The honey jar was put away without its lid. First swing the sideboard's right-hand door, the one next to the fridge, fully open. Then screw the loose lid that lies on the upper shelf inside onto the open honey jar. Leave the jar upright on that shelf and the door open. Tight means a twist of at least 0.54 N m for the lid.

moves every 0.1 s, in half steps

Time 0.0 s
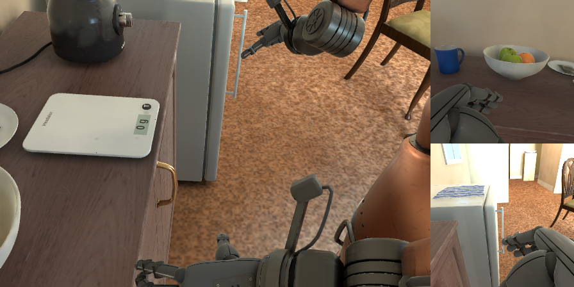C543 R525593420430565531541500591081t513490603i518589604m503590605r489590602e581503409 L497600303463561570590503545081t513510603i518411604m503411605r489410602e578513262

Rt500501500i500499500m500499500r500499500
R491506498500496500500t500512501i500488501m500488500r500488500
R477516494500488500500t500511501i500486501
R455530489499480502500t500514501i500487501m500488500r500489500
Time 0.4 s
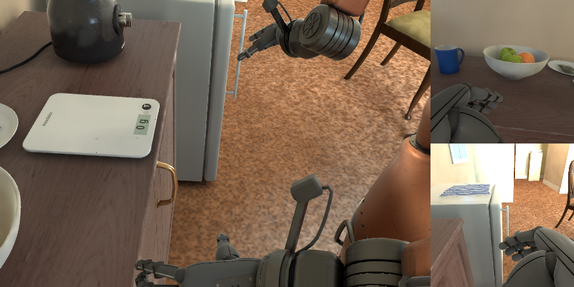C543 R522595419428564527535500594066t513500604i518577605m503579605r489579602e579504409 L497600303463561570589503545081t513510603i518411604m503411605r489410602e578513262

R434542486499472502500t500512500i500489500m500488500r500489500
R424550482500466503500t500505500i500498500m500499500r500493500
R424554480499464504500t501519498i500490499m500494499r500493500
R438556481499462504500t500504500i500498500m500498500r500496500
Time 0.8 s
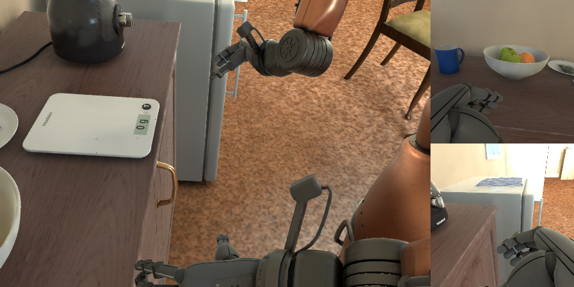C543 R506606414423563508511501599045t513513604i518568605m503573605r490571602e568512411 L497600303463561570589503545081t513510603i518411604m503411605r489410602e577513262

R458556482499462502500t501520497i500488499m500491499
R474554481499462502500t500495500i500501500m500496500
R484554482499462504500
R492556481499462504500t499490501
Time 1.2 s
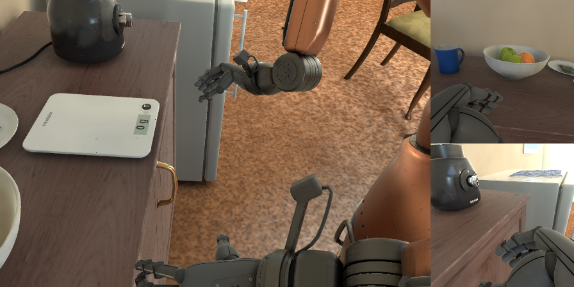C543 R500618409422561486483501598040t513514604i518567605m503567605r490569602e560522415 L497600303463561570589503545081t513510603i518411604m503411605r489410602e578513262

R500556477499462502500
R509554473499462502500
R517554470499462504500
R519554467499462504500
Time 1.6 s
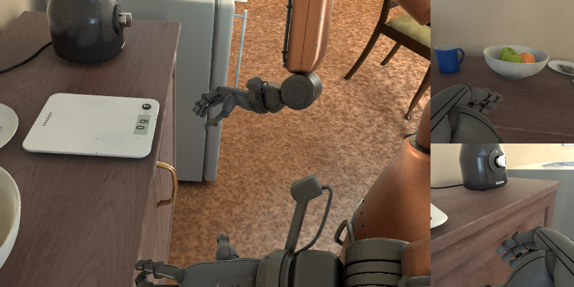C543 R503631403428560464456501590044t512511604i518568605m503567605r490569602e555532421 L497600303463561570589503545081t513510603i518411604m503411605r489410602e578513262

R518556468499462502500
R505554471499462502500
R493554474499462504500
R485554475499462504500
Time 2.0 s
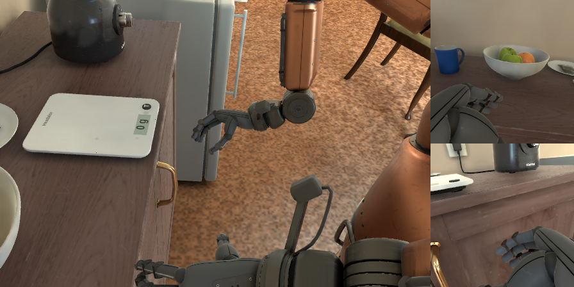C543 R503643396440558445433501574044t512511604i518568605m503567605r490569602e552545425 L497600303463561570589503545081t513510603i518411604m503411605r489410602e578513262

R482552475499464502500
R484542479499470502500
R487530484499480502500
R492516491500488500500
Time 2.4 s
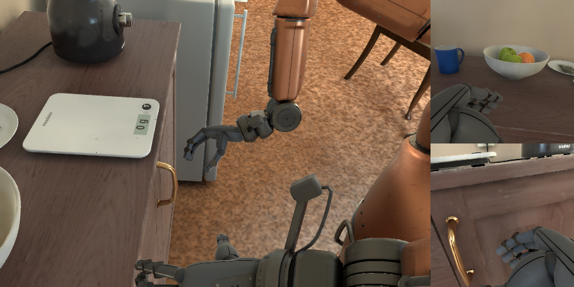C543 R500651391451557434420500559044t512511604i518568605m503567605r490569602e550554427 L497600303463561570589503545081t513510603i518411604m503411605r489410602e578513262

hold
R501500498
hold
Rt500502500i500499500m500499500r500499500
R493502492t500506500i500497500r500496500
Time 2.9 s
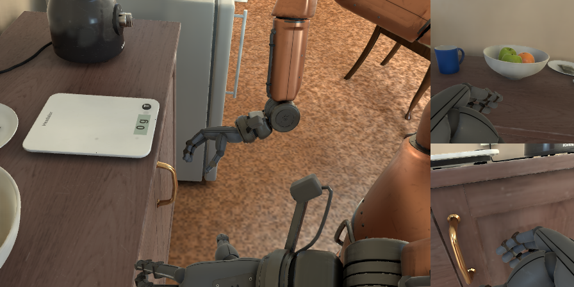C543 R500651391452558434419500558044t512511604i518568605m503567605r490568602e549554427 L497600303463561570589503545081t513510603i518411604m503411605r489410602e577513262

R484506482t501519497i500490499m500495499
R476510473t500507499i500496500m500498500
R470512468t502518495i500489498m500493499
R466512465t500492502i500503501m500500501r500499500
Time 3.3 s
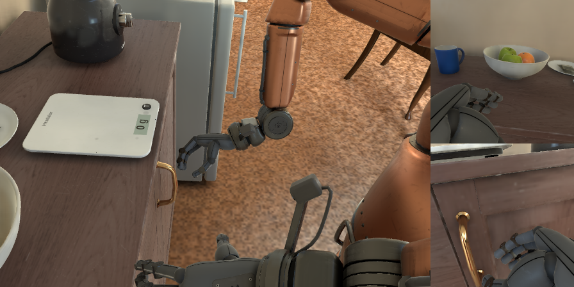C543 R495654386452558434419500558025t513524603i518560605m503564604r490565602e546557423 L497600303463561570589503545081t513510603i518411604m503411605r489410602e577513262

R466512465t500491502
R470512468i500506501m500502501
R476510473
R484506482
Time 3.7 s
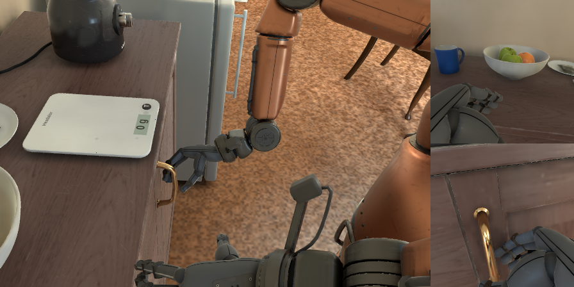C543 R489656379452557433419500558035t513516605i518564605m503564605r490564602e543561418 L497600303463561570589503545081t513510603i518411604m503411605r489410602e577513262

hold
hold
hold
hold
Rt500507500i500495500m500495500r500495500
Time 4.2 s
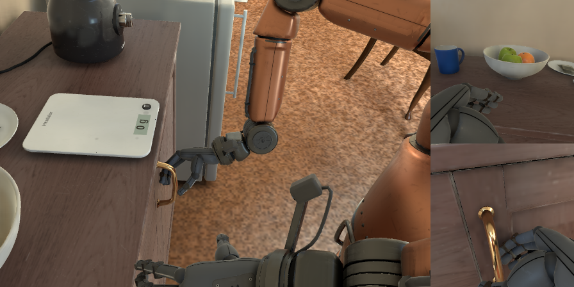C543 R488656378452558434419500558036t513515605i518564605m503564605r490564602e542561417 L497600303463561570589503545081t513510603i518411604m503411605r489410602e578513262

hold
Ri500495500m500495500r500494500
Rt500506500i500495500m500495500r500494500
Rt500505500i500495500m500495500r500494500
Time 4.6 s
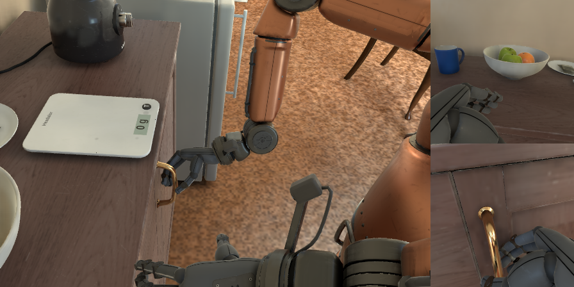C543 R488656378452558434419500558021t513523605i518557605m503557605r490557602e542561417 L497600303463561570589503545081t513510603i518411604m503411605r489410602e577513262

Ri500495500m500495500r500494500
Rt500505500i500495500m500495500r500494500
Rt499505500i500495500m500495500r500494500
Rt499505500i500494500m500495500r500494500
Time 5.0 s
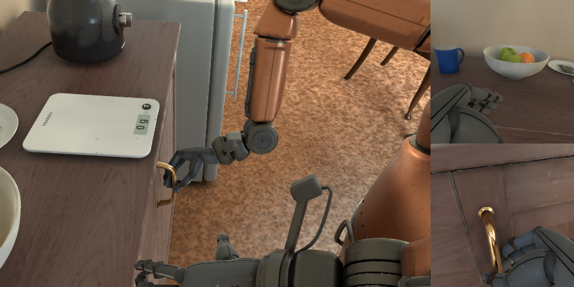C543 R488656378452558434419500558010t513528605i518551606m503551605r490550603e542561417 L497600303463561570589503545081t513510603i518411604m503411605r489410602e577513262

Rt500506500i500494500m500495500r500494500
Rt500500499i500494500m500495500r500494500
R500500500t500500499i500494500m500495500r500495500
Rt500504499m500499500r500497499
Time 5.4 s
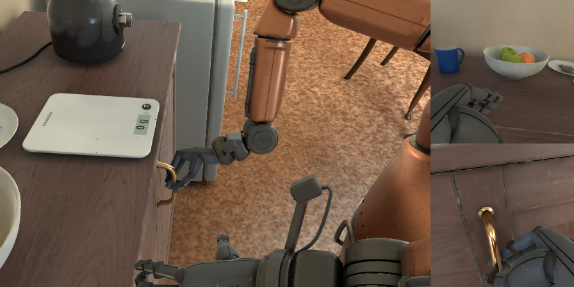C543 R488656378452558434419500559005t513528605i518545606m503546606r489544603e542561417 L497600303463561570589503545081t513510603i518411604m503411605r489410602e578513262

Rt502522492i499491495m500496497r500497498
Rt504536482i499484490m501492495r501495498
Rt506542473i498480487m501488493r501494497
Rt505539474i499483489
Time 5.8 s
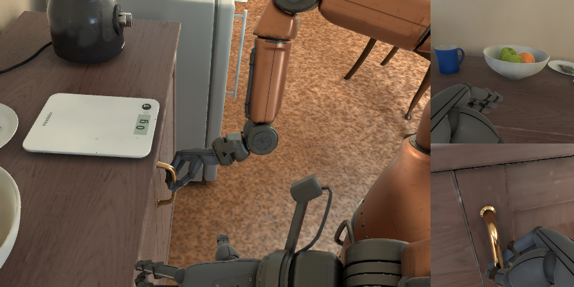C543 R488657378452558434419500558000t514534604i517541603m505546605r489545603e542561417 L497600303463561570589503545081t513510603i518411604m503411605r489410602e578513262

R503498503t505538475i499484490r502491496
R513498506497496500500t505537476i499484491
R529498508497494500500i499485491r502490495
R548498511498490499500m498488493
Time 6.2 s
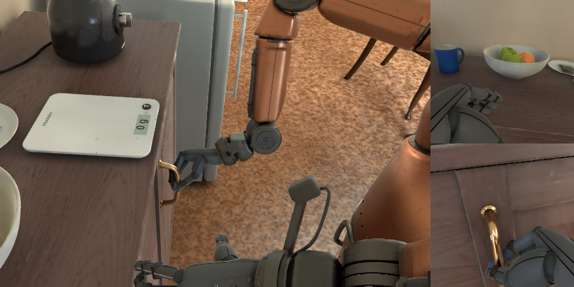C543 R491657378454558432417499556000t514535604i517542604m506546605r489547603e543561418 L497600303463561570589502545081t513510603i518411604m503411605r489410602e577513262

R563498515498486499500
R576498520498484499500t504535477i499482490m499487492
R585498525498482499500
R585498528497482497500i499484491
